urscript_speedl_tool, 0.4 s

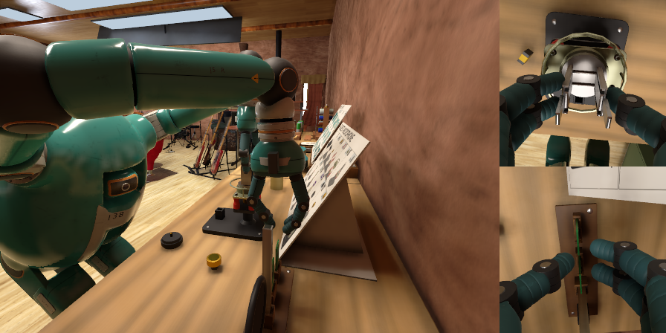R 51 204 386, 5 100 -2, 96 -6 -26, 13, tips 0 -16 145, 12 14 147, -12 15 147. L -5 154 600, -1 100 2, -20 2 -98, 31, tips 0 25 145, 12 -23 146, -12 -23 146. Base. Camera 328, 0 26 97, 100 1 0

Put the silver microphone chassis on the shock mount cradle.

speedl(in_tool([0.000, 0.000, 0.000, 0.00, 0.00, 0.00]), a=5) # right
rq_move(228) # right
set_thumb([0.000, 0.000, 0.000]) # right
set_index([0.000, 0.000, 0.000]) # right
set_middle([0.000, 0.000, 0.000]) # right
speedl(in_tool([0.000, 0.001, 0.022, 0.00, 0.00, 0.00]), a=5) # left
rq_move(194) # left
set_thumb([0.000, 0.020, 0.005]) # left
set_index([0.000, -0.020, 0.005]) # left
set_middle([0.000, -0.013, 0.002]) # left
set_base([0.000, 0.000, 0.000])
